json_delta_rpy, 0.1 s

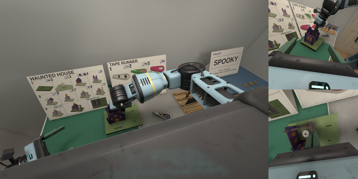R 402 -28 95, 26 0 -96, -1 -100 0, 2. L 286 238 160, 45 -88 -14, -89 -46 -1, 109. Base. Camera 97 -22 623, 62 -18 -76, -28 -96 0

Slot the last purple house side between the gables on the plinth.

{"right": {"position": {"x": -0.1, "y": 0.0, "z": -3.6}, "grip": 0.00}}
